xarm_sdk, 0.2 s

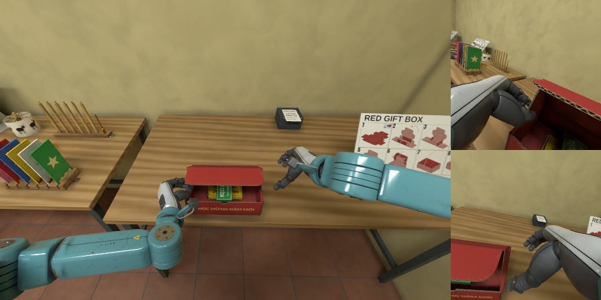R 493 -154 199, 22 43 -88, 93 -36 5, 76, tips 15 1 124, 21 92 126, 4 91 125. L 517 121 116, 76 -42 -50, -55 -82 -13, 3, tips 15 -35 125, 21 -55 126, 4 -50 125. Base. Head 0 42. Camera 151 0 592, 74 0 -67, 0 -100 0
right.set_servo_cartesian([493.1, -153.5, 199.0, 176.4, -28.5, 70.6])
right.set_gripper_position(673)
right.move_thumb(14.8, 0.6, 124.4)
right.move_index(21.4, 91.8, 125.8)
right.move_middle(3.8, 91.5, 125.3)
left.set_servo_cartesian([516.7, 121.0, 115.6, -165.2, -58.9, -46.4])
left.set_gripper_position(26)
left.move_thumb(15.5, -34.7, 124.6)
left.move_index(21.4, -55.2, 126.0)
left.move_middle(3.8, -50.0, 125.0)
base.move(0.0, 0.0, 0.0)
head.move(0.0, 41.9)

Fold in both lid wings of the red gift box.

right.set_servo_cartesian([487.5, -108.3, 232.7, 171.5, -17.7, 84.3])
right.set_gripper_position(674)
right.move_thumb(14.9, 1.5, 124.4)
right.move_index(21.5, 92.0, 125.8)
right.move_middle(3.9, 91.3, 125.6)
left.set_servo_cartesian([517.0, 120.8, 114.8, -165.4, -58.8, -46.5])
left.set_gripper_position(0)
left.move_thumb(15.2, -37.7, 123.5)
left.move_index(21.0, -50.3, 124.4)
left.move_middle(4.5, -49.0, 125.0)
head.move(0.1, 41.7)
